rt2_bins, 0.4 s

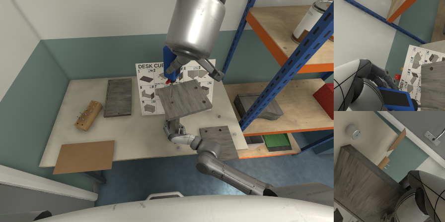R 502 -63 928, 97 23 1, -22 97 -8, 11, tips 16 33 134, 25 61 135, 9 61 135, -11 60 131. L 505 -65 1274, 29 36 -89, -85 51 -7, 34, tips 14 -20 134, 34 -68 134, 9 -73 135, -11 -73 131. Base. Head -5 56. Camera 126 -8 1585, 56 -5 -83, -9 -100 0

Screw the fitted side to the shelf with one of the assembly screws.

0 128 128 128 128 128 128 254 128 128 128 128 128 128 128 128 128 128 128 128 129 133 135 128 126 132 206 128 128 128 127 130 127 128 128 128 128 128 128 128 128 128 128 128
